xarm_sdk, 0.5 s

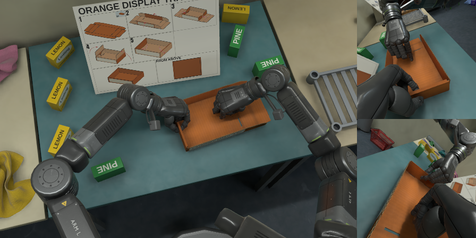R 530 -136 794, 1 19 -98, -8 98 19, 0, tips 21 44 80, 17 50 125, 6 44 75, -10 41 66, -23 39 60. L 513 9 805, -30 -8 -95, -23 97 -1, 0, tips 15 -36 123, 18 -51 122, 7 -45 63, -11 -44 56, -22 -41 51. Base. Camera 104 102 1939, 36 -8 -93, -20 -98 1
right.set_servo_cartesian([530.3, -136.0, 793.8, 168.9, 1.6, -175.8])
right.set_gripper_position(0)
right.move_thumb(21.1, 44.2, 80.2)
right.move_index(16.8, 50.1, 125.1)
right.move_middle(6.1, 43.6, 74.5)
right.move_ring(-10.2, 40.6, 66.0)
right.move_little(-22.6, 39.2, 60.2)
left.set_servo_cartesian([512.5, 8.5, 804.7, -179.4, -18.2, -166.8])
left.set_gripper_position(0)
left.move_thumb(15.5, -36.5, 123.2)
left.move_index(17.7, -51.0, 121.8)
left.move_middle(6.6, -44.9, 63.4)
left.move_ring(-10.7, -43.7, 56.3)
left.move_little(-21.7, -40.9, 51.5)
base.move(0.0, 0.0, 0.0)

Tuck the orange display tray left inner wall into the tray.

right.set_servo_cartesian([524.8, -136.5, 773.1, 170.2, 0.3, -175.4])
right.move_thumb(21.0, 44.3, 80.1)
right.move_index(15.6, 58.5, 126.5)
right.move_middle(6.1, 43.4, 74.8)
right.move_ring(-10.3, 40.6, 65.9)
right.move_little(-22.5, 39.2, 60.1)
left.set_servo_cartesian([510.6, 10.4, 779.8, -179.9, -19.0, -166.4])
left.move_thumb(19.7, -68.3, 107.2)
left.move_index(21.4, -29.9, 110.2)
left.move_middle(6.5, -44.9, 63.3)
left.move_ring(-10.8, -43.4, 56.1)
left.move_little(-21.6, -41.9, 50.6)
base.move(0.0, -0.2, 0.0)
